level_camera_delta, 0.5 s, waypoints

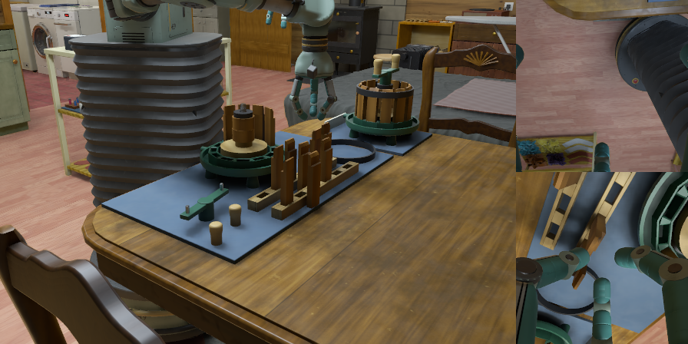R 131 311 1160, 0 100 -1, -78 1 63, 28, tips 0 -22 147, 19 11 147, -19 11 147. L 97 142 1691, 0 100 0, -20 0 -98, 142, tips 0 82 147, 71 -41 147, -71 -41 147. Base. Camera 1186, 0 37 93, 100 1 0

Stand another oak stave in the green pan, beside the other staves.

R508545497500499499501t500500500i500500500m501500500 L499500500500500500500 B500500500
